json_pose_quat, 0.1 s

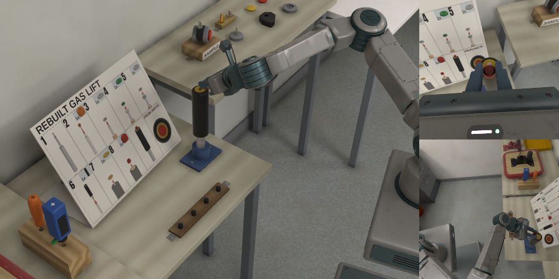R 706 -59 311, 74 -35 -58, -42 -91 1, 21. Camera 167 1239 1355, 28 -69 -67, -93 -38 0
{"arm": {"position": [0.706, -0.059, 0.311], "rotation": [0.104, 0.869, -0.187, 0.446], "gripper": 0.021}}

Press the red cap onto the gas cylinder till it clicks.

{"arm": {"position": [0.722, -0.067, 0.308], "gripper": 0.000}}
